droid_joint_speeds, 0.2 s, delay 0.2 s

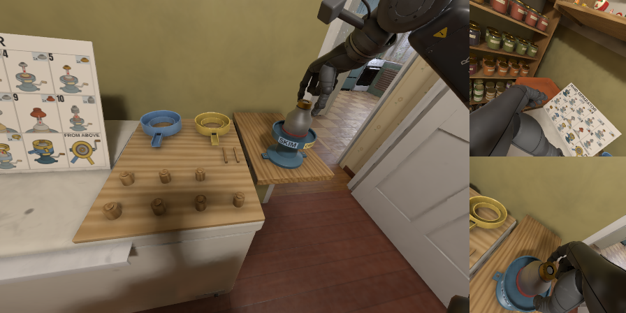R joints 151 62 -96 98 -93 94 -135, 534 -351 192, 1 0 -100, 98 -21 1, 39, tips 15 13 124, 17 89 125, 7 44 74, -10 40 66, -21 39 59. L joints 68 129 30 109 114 -94 112, 259 346 422, 81 -35 -46, -40 -92 -1, 96, tips 15 12 123, 21 -106 124, 4 -106 125, -13 -107 122, -28 -104 102. Torso joints 106. Base. Head -20 24. Camera 231 -30 328, 70 -31 -64, -33 -94 10

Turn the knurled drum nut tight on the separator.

[0.03, 0.06, 0.05, 0.14, 0.03, 0.08, 0.08, 0.68, 0.000, 0.000, 0.000, 0.001, -0.016, -0.003, 0.000, 0.000, 0.000, 0.000, 0.000, 0.000, 0.000, 0.000, 0.000, -0.02, 0.00, 0.00, 0.00, -0.01, 0.01, 0.01, 0.00, 0.000, 0.000, 0.000, 0.000, 0.000, 0.000, 0.000, 0.000, 0.000, 0.000, 0.000, 0.000, 0.000, 0.000, 0.000, 0.000, 0.000, -0.001, 0.00, 0.00, 0.00]
